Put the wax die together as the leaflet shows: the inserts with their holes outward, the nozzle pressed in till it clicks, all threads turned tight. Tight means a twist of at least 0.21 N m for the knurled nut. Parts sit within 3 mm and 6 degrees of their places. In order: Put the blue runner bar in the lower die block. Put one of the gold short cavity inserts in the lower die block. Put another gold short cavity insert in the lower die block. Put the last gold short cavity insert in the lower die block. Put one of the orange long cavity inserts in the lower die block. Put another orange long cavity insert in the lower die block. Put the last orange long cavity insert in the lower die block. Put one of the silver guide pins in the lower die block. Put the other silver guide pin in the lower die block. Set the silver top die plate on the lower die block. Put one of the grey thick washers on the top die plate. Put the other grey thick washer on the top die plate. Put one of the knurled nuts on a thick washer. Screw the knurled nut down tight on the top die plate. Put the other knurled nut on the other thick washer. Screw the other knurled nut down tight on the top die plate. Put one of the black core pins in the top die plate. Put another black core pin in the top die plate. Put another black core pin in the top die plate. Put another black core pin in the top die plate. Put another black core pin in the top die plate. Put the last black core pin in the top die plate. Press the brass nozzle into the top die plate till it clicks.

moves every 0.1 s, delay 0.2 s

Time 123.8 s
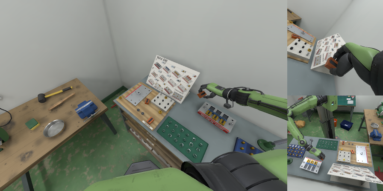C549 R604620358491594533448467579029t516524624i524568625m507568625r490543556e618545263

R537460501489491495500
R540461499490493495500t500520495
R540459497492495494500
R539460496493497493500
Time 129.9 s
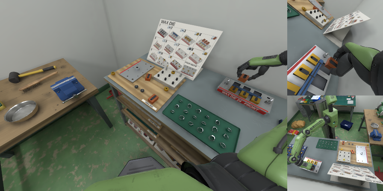C549 R640585355508599508433499574029t516525624i524568625m507568625r490543556e607529283

R499515500501500499500
R500509500501500499500
R500503500t500519495
hold
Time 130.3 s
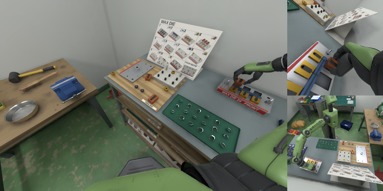C549 R640592355509599509433500575029t516525624i524568625m507568625r490543556e608531282

hold
hold
R499500500
R499502500
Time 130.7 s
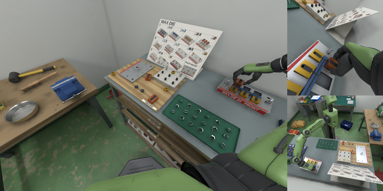C549 R640592355510599509434500575029t515524624i524568625m507568625r490543556e608531282

hold
R500501500
R500501500500500499500
R499503500
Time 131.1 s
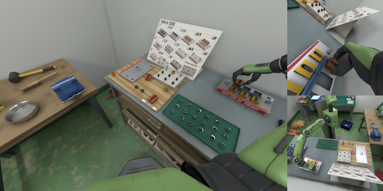C549 R640593355510599509434500575029t515524624i524568625m507568625r490543556e608531281

R499504500
R499504499501500500500
R500504499
R500504499
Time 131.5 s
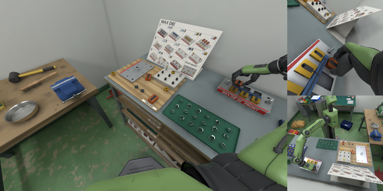C549 R640595355510599509434500575029t515524624i524568625m507568625r490543556e608531281

R499502499500500499500
hold
R500502500
Rt502520495
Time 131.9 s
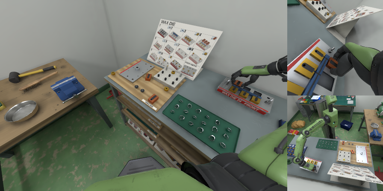C549 R640596355511599510434500575029t515524624i524568625m507568625r490543556e609532281

hold
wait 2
R500503500499501500500
hold
R500503500499501500500
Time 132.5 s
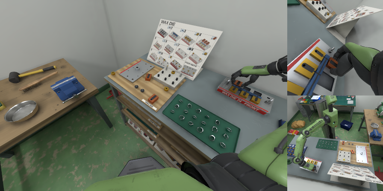C549 R640596355511599510434500575029t515524624i524568625m507568625r490543556e609532281

R500504500
hold
hold
R500504500
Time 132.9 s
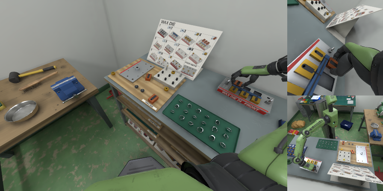C549 R640596355510599510435500576029t515524624i524567625m507568625r490543556e609532281

hold
hold
R500500501500500500500
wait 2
R500500500
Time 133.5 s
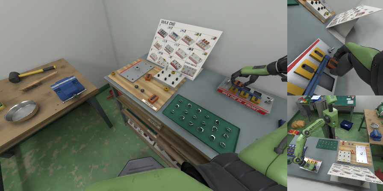C549 R640596355510599510435499576029t515524624i524567625m507568625r490543556e609532281

R500499500500500500500
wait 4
R499500500t501510498i499495499m500496499
Rt500501500i500500501m500499500
Rt500499500i500502500m500502500
Rt500498500i500503500m500503500
Rt500497500i500505500m500504500
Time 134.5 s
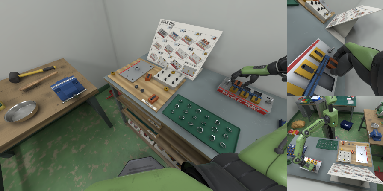C549 R640596355510599510435499576031t515522625i524568625m507568625r490543556e609532281

Ri500504500
hold
Ri500502500
hold
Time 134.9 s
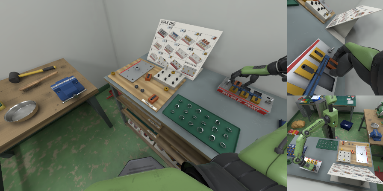C549 R640596355510599510435499576038t515519625i524572625m507573625r490543556e609532281

hold
Ri501501500
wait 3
R500500500
R500500501499500499500
hold
R500501500i499500500
hold
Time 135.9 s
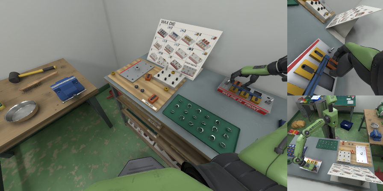C549 R640596355510599509435500576039t515519625i524574625m507573625r490543556e608531282

hold
R501495500i500499500
R500487500499499501500
R496476501499498502500m500501500r500499503
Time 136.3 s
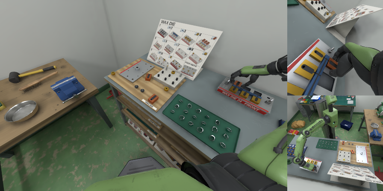C549 R640596355510599509435500576039t515519625i524574625m507573625r490543556e609531282

R489468502500496504500r500499505
R476468505499494506500i500501501r500499505
R464473506498492507500r500499506
R454485506495491508500i500501500r500499505
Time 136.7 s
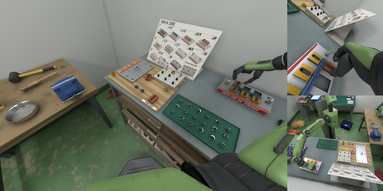C549 R637586356506599509432498573039t515519625i524573625m507574625r490542560e607528283

R450495505494491507500r500499504
R448502505493492506500
R448504505494493504500
R448502505494495504500
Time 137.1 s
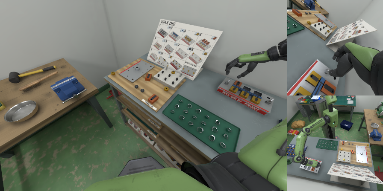C549 R618581358495600502424495564040t515519625i524574625m507574625r490540565e603521285

R448500504495497503500
R449499504495500503500
R451499503496503503500
R457499501496504503500
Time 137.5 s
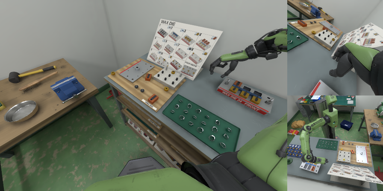C549 R597582360491599493420497560040t515519625i524574625m507574625r490540566e599515287

R465500499497504502500
R475501498497503502500
R483501498
R491500498
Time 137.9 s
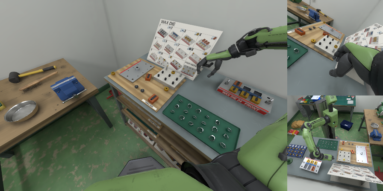C549 R581582360488599488423498564040t515519625i524574625m507574625r490540566e596510287

R497500499
hold
hold
B500500504
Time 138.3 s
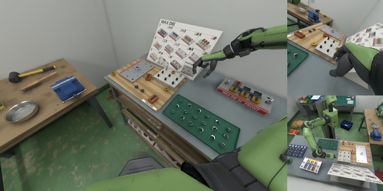C549 R577582360487598488424498565040t515519625i524574625m507574625r490540566e596509286

B500500514
B500500531
R498500501 B500500547
B500500561
